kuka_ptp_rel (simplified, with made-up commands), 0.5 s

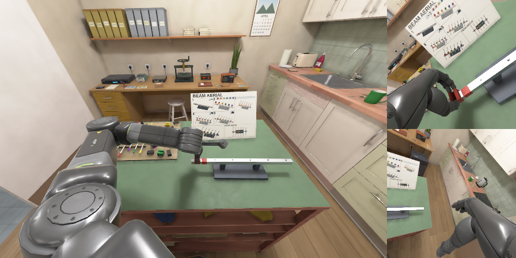R joints 130 28 -71 80 -92 109 -128, 444 -130 520, 0 0 -100, 100 0 0, 96, tips 15 -12 123, 21 106 124, 4 106 125, -13 107 122, -28 104 102. L joints 69 66 -73 136 44 -100 98, 388 287 96, 1 0 -100, -83 -56 0, 24, tips 15 -26 124, 23 -65 125, 6 -65 125, -10 -43 56, -22 -42 51. Torso joints 309. Base. Head 38 36. Camera 74 55 554, 62 50 -61, 62 -79 -2

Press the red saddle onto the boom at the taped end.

R: PTP_REL {A1 -0.02, A2 -0.10, A3 -0.04, A4 -0.16, A5 -0.05, A6 -0.03, A7 -0.07}
L: PTP_REL {A1 -1.29, A2 -0.13, A3 -0.74, A4 -0.39, A5 -1.64, A6 0.95, A7 0.43}
L: GRIP(6.7)
L: SET_thumb({thumb_x 4.5, thumb_y -25.5, thumb_z -15.2})
L: SET_index({index_x -1.5, index_y 15.3, index_z -6.2})
L: SET_middle({middle_x -0.2, middle_y 13.5, middle_z -6.2})
